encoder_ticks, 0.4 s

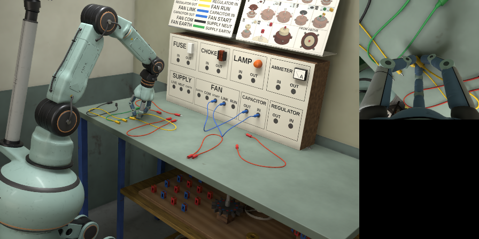R joints -5 10 107 15 56 60, 409 93 19, -10 22 -97, 43 -87 -25, 11, tips 0 -15 145, 11 6 146, -12 6 145. Torso joints 101. Base. Camera -693 -1259 630, 67 66 -34, 72 -69 7
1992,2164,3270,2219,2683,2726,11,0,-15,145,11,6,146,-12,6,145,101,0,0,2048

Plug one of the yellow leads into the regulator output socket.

1990,2143,3257,2213,2714,2737,0,0,-8,143,0,0,140,0,0,140,101,0,0,2048
